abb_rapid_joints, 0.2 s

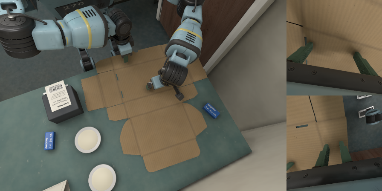R joints 140 0 -105 103 -80 73 13, 398 75 32, 7 1 -100, -100 5 -7, 27. L joints 124 25 -94 69 -79 97 -138, 581 175 17, -25 1 -97, -5 -100 0, 110. Torso joints 303. Base. Camera 820 -53 738, -28 18 -94, 41 91 5
T_ROB_R: MoveAbsJ [140.2,-0.3,-104.6,102.7,-80.3,72.8,13.0], vmax, fine, tool0;
T_ROB_R: g_MoveTo 27.2;
T_ROB_L: MoveAbsJ [123.8,25.1,-94.0,69.5,-78.7,97.4,-138.4], vmax, fine, tool0;
T_ROB_L: g_MoveTo 109.7;
Set_torso [303.5];
Set_base [0.0,0.0,0.0];

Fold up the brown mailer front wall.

T_ROB_R: MoveAbsJ [140.5,-3.6,-103.9,101.6,-80.0,73.2,16.8], vmax, fine, tool0;
T_ROB_R: g_MoveTo 39.4;
T_ROB_L: MoveAbsJ [122.7,24.2,-94.4,68.1,-79.2,97.0,-140.2], vmax, fine, tool0;
T_ROB_L: g_MoveTo 110.0;
Set_base [0.1,0.2,0.0];
